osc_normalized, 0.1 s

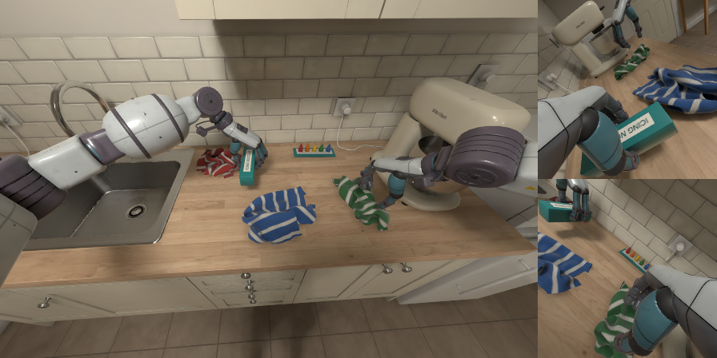R 522 -360 1029, 0 1 -100, 98 17 0, 57, tips 21 19 154, 30 97 154, 6 96 154. L 726 23 1004, 0 1 -100, 7 100 1, 43, tips 21 -25 153, 30 -88 154, 6 -89 154. Base. Head -5 45. Camera 196 -7 1448, 70 -6 -71, -9 -100 0

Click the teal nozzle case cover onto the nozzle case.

[0.000, 0.000, 0.000, 0.000, 0.000, 0.000, 0.05, 0.000, 0.000, 0.000, 0.000, 0.000, 0.000, 0.000, 0.000, 0.000, 0.012, -0.033, 0.029, -0.002, 0.001, 0.085, 0.52, 0.000, 0.000, 0.000, 0.000, 0.000, 0.000, 0.000, 0.000, 0.000, 0.000, 0.000, 0.000, 0.000, 0.000]
